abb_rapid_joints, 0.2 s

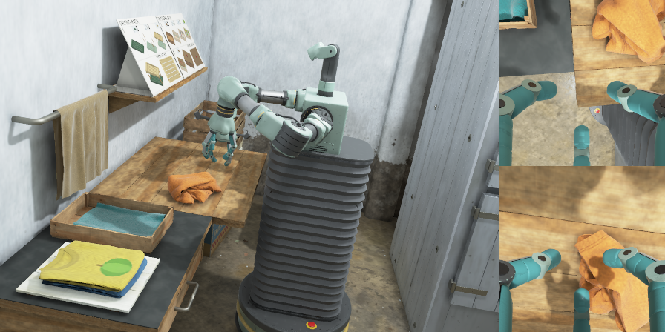R joints 91 -5 -88 93 -126 111 173, 398 128 931, 0 0 -100, 37 93 0, 50, tips 0 -33 146, 28 16 146, -28 16 146. L joints 121 80 -98 118 -115 119 -62, 384 400 1055, 15 -12 -98, 45 -87 17, 59, tips 0 38 146, 32 -19 147, -32 -19 147. Torso joints 330. Base. Camera 106 1920 1593, 9 -93 -35, -98 -14 11
T_ROB_R: MoveAbsJ [91.1,-5.2,-88.4,92.6,-125.5,111.5,173.2], vmax, fine, tool0;
T_ROB_R: g_MoveTo 49.5;
T_ROB_R: Set_thumb [0.0,-32.9,146.3];
T_ROB_R: Set_index [28.4,16.5,146.4];
T_ROB_R: Set_middle [-28.3,16.2,146.4];
T_ROB_L: MoveAbsJ [120.7,79.7,-97.7,117.6,-115.0,118.5,-62.4], vmax, fine, tool0;
T_ROB_L: g_MoveTo 58.8;
T_ROB_L: Set_thumb [0.0,37.5,146.3];
T_ROB_L: Set_index [32.2,-18.8,146.8];
T_ROB_L: Set_middle [-32.3,-18.7,146.5];
Set_torso [329.9];
Set_base [0.0,0.0,0.0];

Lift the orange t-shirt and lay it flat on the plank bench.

T_ROB_R: MoveAbsJ [86.8,-6.4,-87.7,90.9,-130.7,113.3,173.6], vmax, fine, tool0;
T_ROB_R: g_MoveTo 50.1;
T_ROB_R: Set_thumb [0.0,-32.8,146.1];
T_ROB_R: Set_index [28.7,16.6,146.3];
T_ROB_R: Set_middle [-28.5,16.5,146.5];
T_ROB_L: MoveAbsJ [120.4,84.2,-98.1,118.1,-113.8,119.1,-62.7], vmax, fine, tool0;
T_ROB_L: g_MoveTo 59.3;
T_ROB_L: Set_thumb [0.0,37.8,146.3];
T_ROB_L: Set_index [32.4,-19.1,146.8];
T_ROB_L: Set_middle [-32.6,-18.9,146.6];
Set_torso [329.0];
Set_base [0.0,0.2,0.0];
